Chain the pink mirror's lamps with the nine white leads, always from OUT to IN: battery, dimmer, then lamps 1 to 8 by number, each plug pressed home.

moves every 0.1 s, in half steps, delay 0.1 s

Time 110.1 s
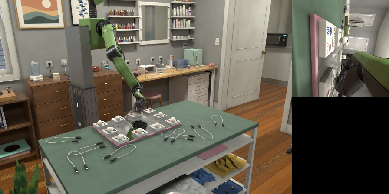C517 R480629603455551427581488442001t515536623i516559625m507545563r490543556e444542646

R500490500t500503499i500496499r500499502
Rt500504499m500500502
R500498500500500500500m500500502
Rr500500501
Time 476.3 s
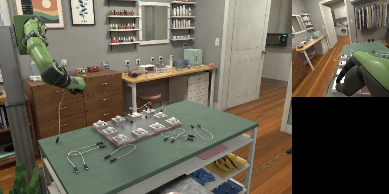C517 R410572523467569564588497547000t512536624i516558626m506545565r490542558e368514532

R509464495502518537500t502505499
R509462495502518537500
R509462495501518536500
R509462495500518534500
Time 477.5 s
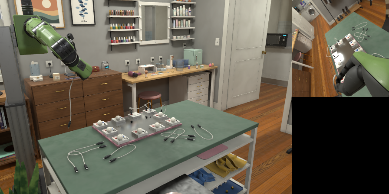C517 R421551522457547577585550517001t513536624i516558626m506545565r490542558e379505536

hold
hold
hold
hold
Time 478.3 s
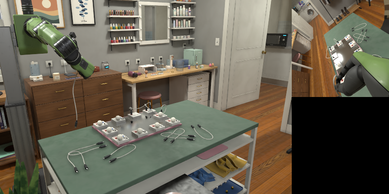C517 R422550523458548577585550516001t513536624i516558626m506545565r490542558e379504536

hold
hold
hold
R524494504495502497500
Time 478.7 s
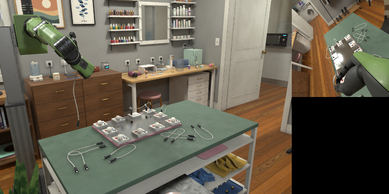C517 R422550523458548577585550516001t513536624i516558626m506545565r490542558e379504536

R549488509490502490500
R567486512486502483500
R573490510485504476500
R578490506481504471500
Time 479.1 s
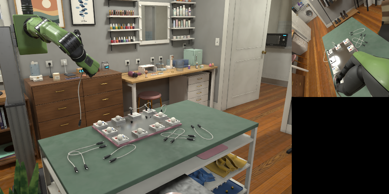C517 R431549524462555575588545512001t513536624i516558626m506545565r490542558e382502538

R579490502480506470500t503506499i501493498
R577492493479508468500t503508498i501492497
R575492484479512468500t502509498i501491497m500500499r500501499
R568492475477514469500t502510497i501490497m500500498r500501498
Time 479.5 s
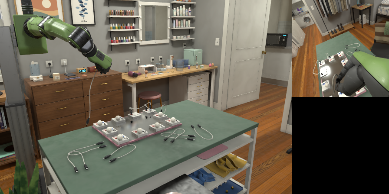C517 R447548524477571567596527504001t514536624i516558625m506545566r490542558e385498540

R563494466476516471500t502512496i502489496
R555494457474518472500t502513496i502487496
R550494451475520474500m500500499
R544494443477522475500r499501499
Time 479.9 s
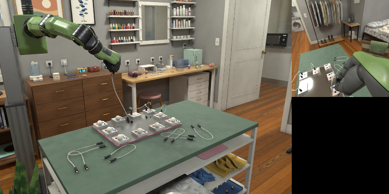C517 R461547517499583555599507491000t514536624i516557625m506545564r490543557e385497540

R538496440477524475500i502488495
R533496434475524476500
R526498431475526479500
R520496427475526479500
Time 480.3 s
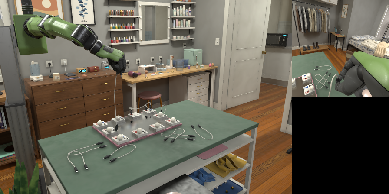C517 R470546504522590539596487475000t514536624i516557625m506545563r489544556e384498539

R514496426476528481500
R507498424475528482500
R504498424474528485500
R499498423474530485500
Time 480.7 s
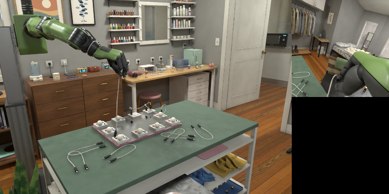C517 R473545488539590517587470462000t514536624i516557625m506545563r489544556e383500538

R491496424476530486500
R486498423477532488500
R482496424475532489500t502511496i501490496
R476498427477532491500t502512496i502489496
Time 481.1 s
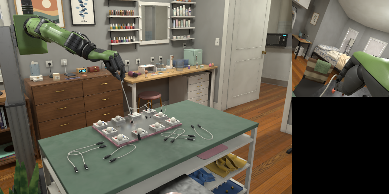C517 R472545471548587493574455451000t514536624i516557625m506545563r489544556e381502537

R471498431476532494500t502511497i502490497
R466498434476534494500t502512496i502489496
R462498438478534495500t502513496i501488496
R459498441479534497500t501509497i500491497
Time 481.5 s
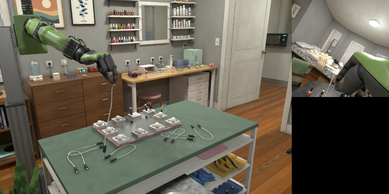C517 R466544456548581467559442444000t514536624i517557625m506545563r489544556e379505536

R455498446479534497500t502510497i501490497
R454500450479536497500t502511496i502489496
R451498457482536500500t501507498i501493498
R449500464483538501500t501505498i501495498m500500501r500499501
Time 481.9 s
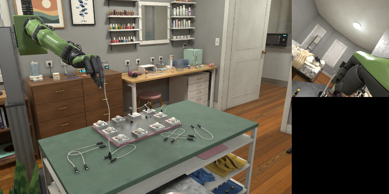C517 R457544443539574445544432441000t515536624i516557625m506545563r489544556e378508536

R449500472484538503500m500500502r501499502
R448498478483538504500t501507498i501493498
R449496485484536503500t501506499i501495499
R452498493487534503500m500500501
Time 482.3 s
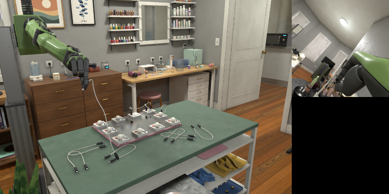C517 R446543436521567429529426439001t515535624i516558625m506545564r490543557e377512536

R455498499490532503500r500499501
R461498503494530502500i500494498
R467498507495526504500
R472498507497522503500
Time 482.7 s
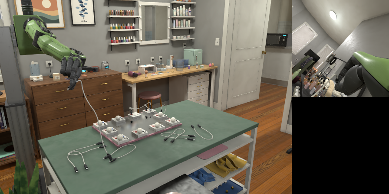C517 R436543435503561421516422440001t515535625i516558626m506544565r490542558e377513536

R478498508497518503500
R484498508498512501500
R488498507498508501500
R493498504498506501500
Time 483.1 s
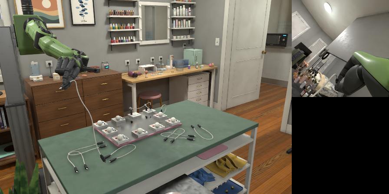C517 R431543437491560420510421440001t515535625i516558625m506544565r490542558e377514537

hold
hold
hold
hold
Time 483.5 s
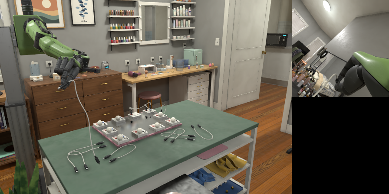C517 R430543437489559420509421440001t515535625i516558625m506544565r490542558e377514537

hold
hold
hold
hold
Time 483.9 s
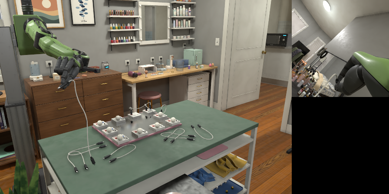C517 R430542437489559420509421440001t515535625i516558625m506544565r490542558e377514537

B503500500
Rt500506498m500500501 B508500500
B514500501
B519500502
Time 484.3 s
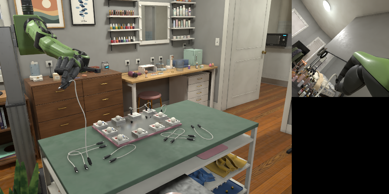C517 R430542437489559420508421440001t514535625i516558625m506544566r490542558e378514537

B523500503
R503500503 B528500503
B533500503
B538500504
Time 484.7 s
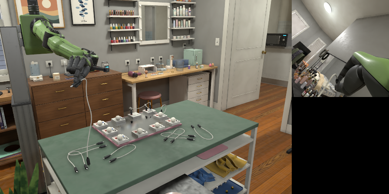C517 R440543443490559420509421440001t514535624i516558625m506544566r490542558e387514542

B542500505
B546500505
B550500505
B554500505
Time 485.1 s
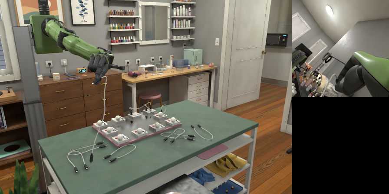C517 R457543452490559420510421440001t514535624i516558625m506544566r490542558e403514551

B558500506
B560500506
B564501507
B567501507
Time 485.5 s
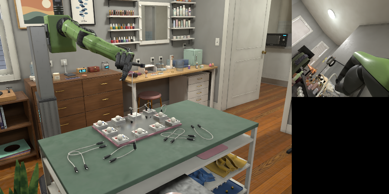C517 R480543465492559420510421440001t514535624i516558625m506544566r490542558e425514563

B570501506
B572500505
B574500506
B576501507
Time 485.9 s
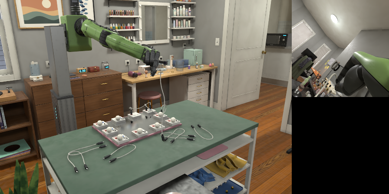C517 R509543483493559420512421440001t514535624i516558625m506544566r490542558e451514579

B577501508
B579501507
B579500506
B580501507
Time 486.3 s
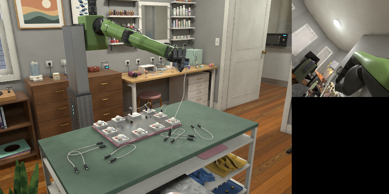C517 R540543502495559420513421441001t514535624i516558625m506544566r490542558e480514598

B580501508
B579501508
B579500506
B578500506
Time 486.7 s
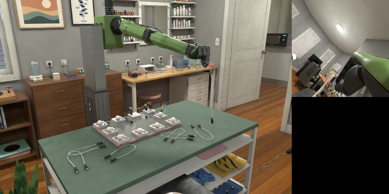C517 R572543523497559420514421441001t514535624i516558625m506544566r490542558e510514617

B577500507
B576501508
B575501508
B572501507
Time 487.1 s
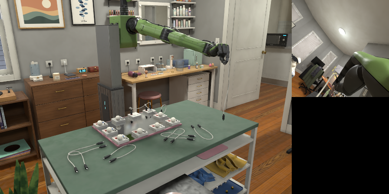C517 R601543544498559420515421441001t514535624i516558625m506544566r490542558e538514637

B570500505
B567500505
B564500506
B560501507
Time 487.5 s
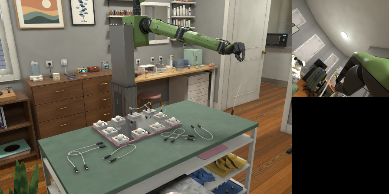C517 R628543563499559419516421441001t514535624i516558625m506544566r490542558e563514655

B558500506
B555500505
B550500504
B546500505
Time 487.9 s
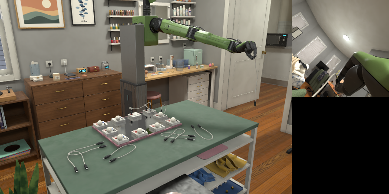C517 R651543580501559419517421442001t514535624i516558625m506544566r490542558e584514671

B542500504
B538500504
B533500504
B528500503
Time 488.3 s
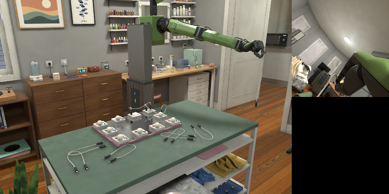C517 R667543593502559420518421442001t514535624i516558625m506544566r490542558e599514683

B523500503
B519500502
B514500501
B509500501
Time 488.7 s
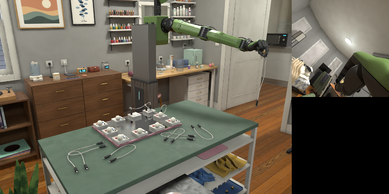C517 R677543600502559420519421442001t514535624i516558625m506544566r490542558e608514689

B503500500
B500500496
B500500489
B500500480
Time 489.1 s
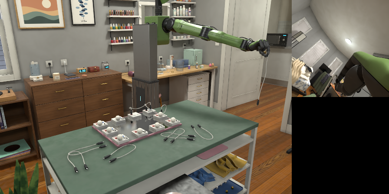C517 R678543602502559419519421442001t514535624i516558625m506544566r490542558e610514691

R500500500 B500500472
R499500498 B500500464
B500500457
B500500449
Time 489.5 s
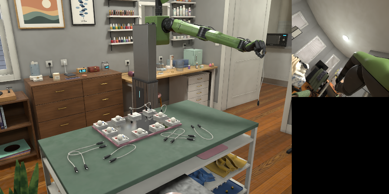C517 R665543590497559420514421441001t514535624i516558625m506544566r490542558e603514684

R496498498 B500500443
B500500437
B500500432
B500500427
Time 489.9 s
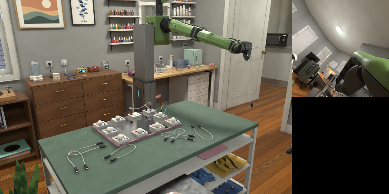C517 R633543569484559421505421439001t514535624i516558625m506544566r490542558e587514672

R497498500 B500500422
B500500418
B500500416
B500500413
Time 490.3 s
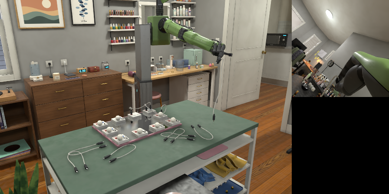C517 R585543548467559426491421440001t514535624i516558625m506544566r490542558e562514659

B500500413
B500500411
B500500411
B500500412
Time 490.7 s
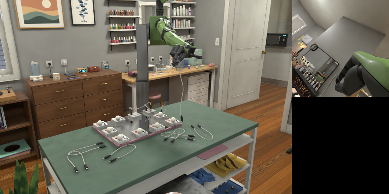C517 R526543539450559437477421444001t514535624i516558625m506544566r490542558e532514651

B500500414
B500500416
B500500420
B500500424
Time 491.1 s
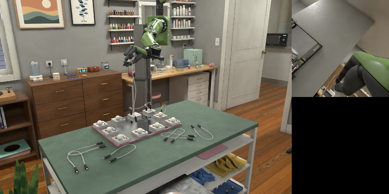C517 R466543544436559451464421451001t514535624i516558625m506544566r490542558e500514652

B500500428
B500500433
B500500439
R504498502 B500500446
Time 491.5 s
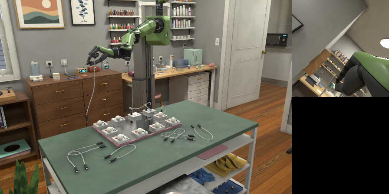C517 R419543559427559465454421460001t514535624i516558625m506544566r490542558e474514658

B500500453
B500500460
R503498500 B500500467
B500500476
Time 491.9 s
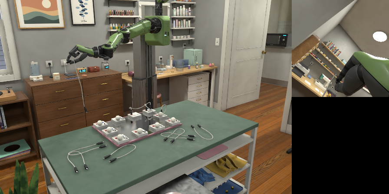C517 R390543575423559476449421467001t514535624i516558625m506544566r490542558e458514665

R503500500 B500500484
R507498499 B500500492
hold
hold
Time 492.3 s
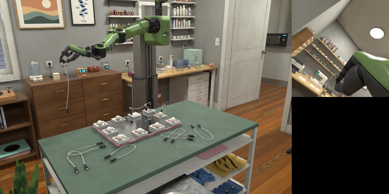C517 R379543582422559480447421469001t514535624i516558625m506544566r490542558e452514668

R500500500
hold
hold
hold
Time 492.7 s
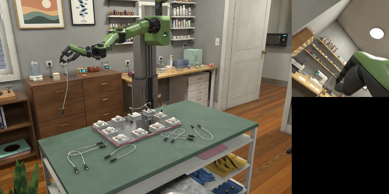C517 R380543582422559480448421469001t514535624i516558625m506544566r490542558e452514668

hold
hold
hold
hold
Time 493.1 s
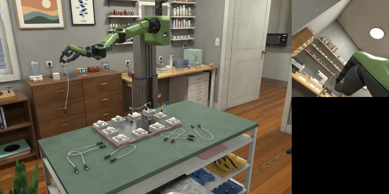C517 R380543582422559480448421469001t514535624i516558625m506544566r490542558e452514668

R500498500
R500496500
hold
hold
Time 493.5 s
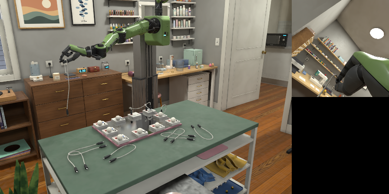C517 R380542582422559480448421469001t514535624i516558625m506544566r490542558e452514668

R501498502
hold
hold
hold
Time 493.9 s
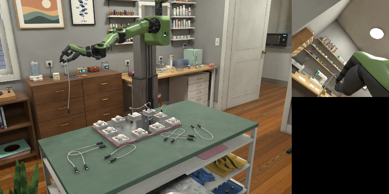C517 R380542582422559480448421469001t514535624i516558625m506544566r490542558e452514668

hold
hold
hold
hold
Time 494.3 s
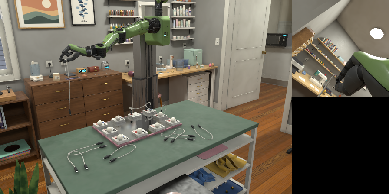C517 R380542582422559480448421469001t514535624i516558625m506544566r490542558e452514668

hold
hold
hold
R509504498499498498500
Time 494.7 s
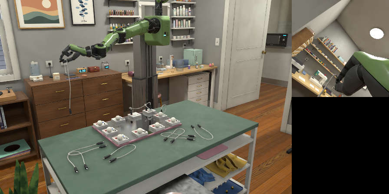C517 R380542582422559480448421469001t514535624i516558625m506544566r490542558e452514668

R518506493
R528506487500496497500
R536504483499494496500
R546502477499492496500
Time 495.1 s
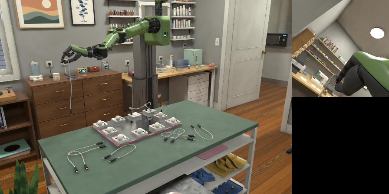C517 R383543580423560479447421469001t514535624i516558625m506544566r490542558e452514668

R554502474499490493500
R567502471499488493500
R577504470498488491500
R587504467498486491500
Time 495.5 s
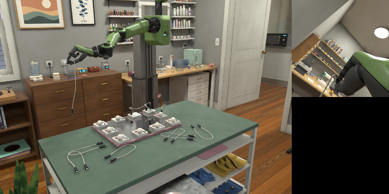C517 R394544575427563473446423466001t514535624i516558625m506544566r490542558e453513668

R596500465498486488500
R601500468498484488500
R603500474498482488500
R603500480498482488500t499506498i501493498
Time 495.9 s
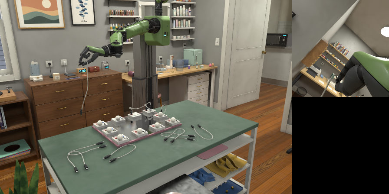C517 R413545568435568465444427461001t514535624i516558625m506544566r490542558e454514667

R602500485498482488500i501494498
R596500488498484488500t500506498
R589498491500484490500
R576498494500486490500t502506498
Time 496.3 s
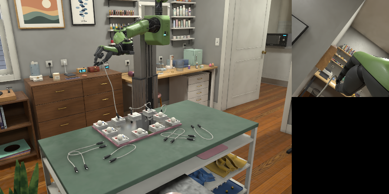C517 R434545564445572457444430455001t512535624i516557625m506544566r490542558e454514667

R568498498499488493500
R557498500499490493500
R545498501499492496500
R534498500499494496500
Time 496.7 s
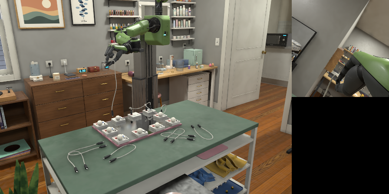C517 R449544563454574452444433451001t513535624i516557625m506544566r490542558e455515666

R524498501500496497500
R514500499
R506500501500498500500
hold
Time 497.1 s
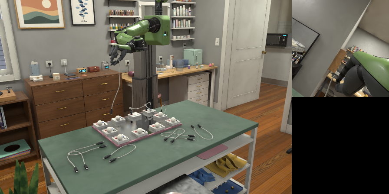C517 R454544563457575451444435449001t513535624i516557625m506544566r490542558e456516666

hold
hold
hold
hold
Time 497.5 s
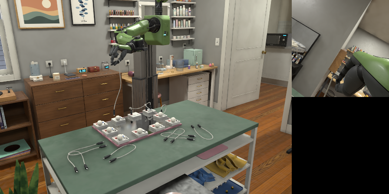C517 R454544563457575450445434449001t513535624i516557625m506544566r490542558e455516666

hold
hold
hold
hold
